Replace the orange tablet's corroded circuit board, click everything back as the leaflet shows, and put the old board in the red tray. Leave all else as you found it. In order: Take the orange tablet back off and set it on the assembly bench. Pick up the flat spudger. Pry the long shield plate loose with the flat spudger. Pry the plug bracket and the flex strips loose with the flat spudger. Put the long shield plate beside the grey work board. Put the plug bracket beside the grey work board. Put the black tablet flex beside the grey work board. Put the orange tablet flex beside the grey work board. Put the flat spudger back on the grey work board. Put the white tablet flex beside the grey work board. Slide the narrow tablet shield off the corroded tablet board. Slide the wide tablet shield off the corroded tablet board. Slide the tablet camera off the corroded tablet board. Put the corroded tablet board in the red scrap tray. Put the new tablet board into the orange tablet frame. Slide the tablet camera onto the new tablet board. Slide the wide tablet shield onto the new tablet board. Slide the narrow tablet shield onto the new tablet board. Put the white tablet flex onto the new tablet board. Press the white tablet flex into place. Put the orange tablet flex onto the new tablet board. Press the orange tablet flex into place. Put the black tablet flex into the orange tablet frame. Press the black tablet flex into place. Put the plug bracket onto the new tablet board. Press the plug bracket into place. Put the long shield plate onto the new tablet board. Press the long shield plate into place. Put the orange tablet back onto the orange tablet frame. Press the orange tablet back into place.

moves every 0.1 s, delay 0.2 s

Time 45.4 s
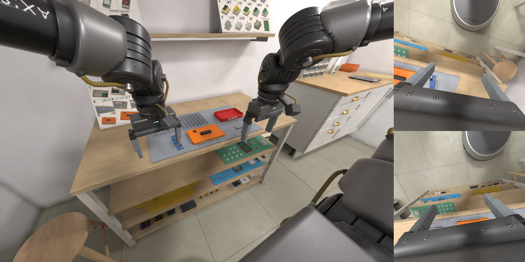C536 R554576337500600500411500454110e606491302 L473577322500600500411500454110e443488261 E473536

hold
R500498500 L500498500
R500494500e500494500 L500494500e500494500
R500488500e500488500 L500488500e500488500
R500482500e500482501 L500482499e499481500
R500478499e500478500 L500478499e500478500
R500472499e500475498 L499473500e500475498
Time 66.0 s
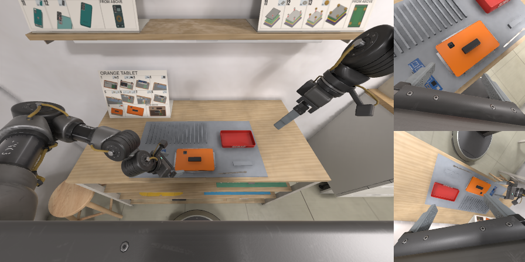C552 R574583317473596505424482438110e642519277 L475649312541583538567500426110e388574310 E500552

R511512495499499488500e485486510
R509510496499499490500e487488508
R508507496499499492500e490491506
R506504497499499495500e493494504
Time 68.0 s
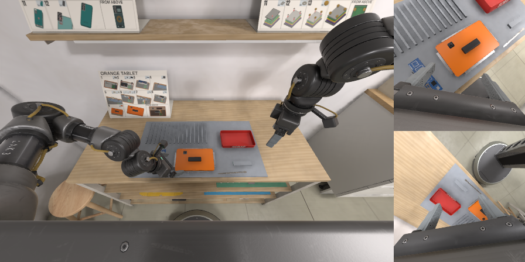C552 R570599315499600500446500416086e622509294 L475650312541583538567500426110e388574311 E500552

R448533502500456502500
R448534502500456502500
R448534502500456502500
R448534502500456502500e444524524
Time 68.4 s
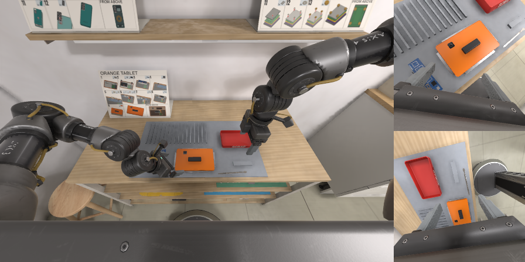C552 R550612316498600499503500400086e603516311 L475649312541583538567500426110e388574311 E500552

R448534502500456502500
R448534502500456501500
R448533502499456501500
R449533502499457501500
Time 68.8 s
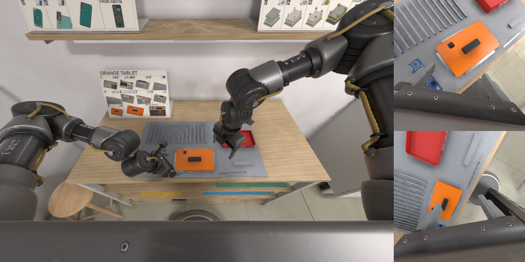C552 R527627316497600497566500425086e582526321 L475649312541583538567500426110e388574311 E500552

R454530503499460501500e446521502
R460526502500465501500e453516499
R471519502500475501500e464511497
R482512501500484501500
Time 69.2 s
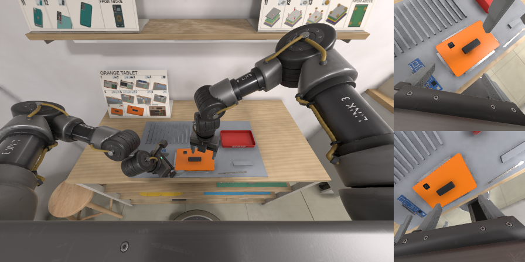C552 R507640317499600493597500474086e559536324 L475649312541583538567500426110e388573311 E500552

R492506501500492500500
hold
hold
hold
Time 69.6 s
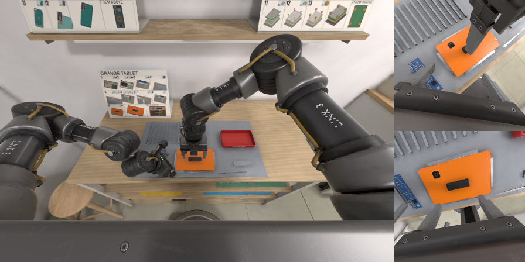C552 R498646318500600492600500500086e548540323 L475650312541583538567500426110e388574310 E500552

hold
R501504502499500500500 L502503502
R501511504497500500500 L505508504
R501521508495500500500 L509516508
